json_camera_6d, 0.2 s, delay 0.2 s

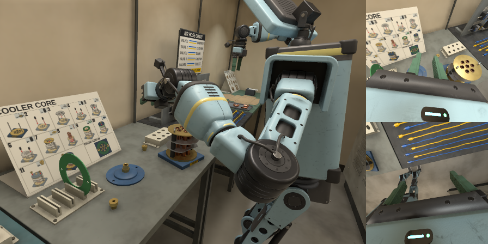R 320 -320 1296, -9 94 32, 46 -25 85, 110. L -122 -71 748, -55 18 82, 83 4 55, 30. Base. Camera 493, 9 -94 -32
{"right": {"position": [0.320, -0.320, 1.296], "rotation": [-0.886, -0.222, 0.408, 0.456, -0.250, 0.854], "gripper": 0.110}, "left": {"position": [-0.122, -0.071, 0.748], "rotation": [-0.064, -0.982, 0.176, 0.833, 0.044, 0.551], "gripper": 0.030}, "base": [0.000, 0.000, 0.000]}

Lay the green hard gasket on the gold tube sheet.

{"right": {"position": [0.320, -0.321, 1.296], "rotation": [-0.886, -0.224, 0.407, 0.456, -0.251, 0.854], "gripper": 0.110}, "left": {"position": [-0.166, -0.034, 0.680], "rotation": [-0.033, -0.999, -0.033, 0.700, -0.046, 0.713], "gripper": 0.030}, "base": [0.000, 0.000, 0.000]}
